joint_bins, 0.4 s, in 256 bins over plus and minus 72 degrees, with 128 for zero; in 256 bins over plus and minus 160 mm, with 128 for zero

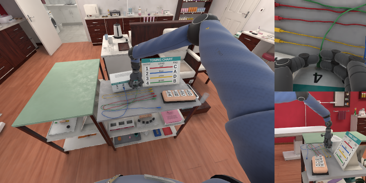R joints 101 9 -127 77 -58 18 52, 880 -4 52, -1 0 -100, -31 95 0, 1, tips 0 -14 159, 15 9 160, -15 11 160. Torso joints 778. Base. Camera 141 -5 745, 70 -1 -72, -2 -100 0

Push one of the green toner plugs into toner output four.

127 129 131 128 126 126 123 0 128 128 128 128 128 128 128 128 128 128 128 128 128
